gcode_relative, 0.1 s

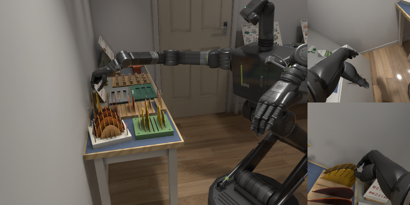R 689 -548 162, 30 -15 -94, 85 -41 34, 4, tips 15 33 124, 15 60 125, 6 43 74, -10 40 66, -21 39 60. L 384 300 230, 0 0 -100, -100 0 0, 96, tips 15 12 123, 21 -106 124, 4 -106 125, -13 -107 122, -28 -104 102. Base. Camera 1027 755 629, -43 -81 -40, -87 49 -5

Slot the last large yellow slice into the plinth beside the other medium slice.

T1 G91 G1 X0.0 Y0.0 Z-3.8
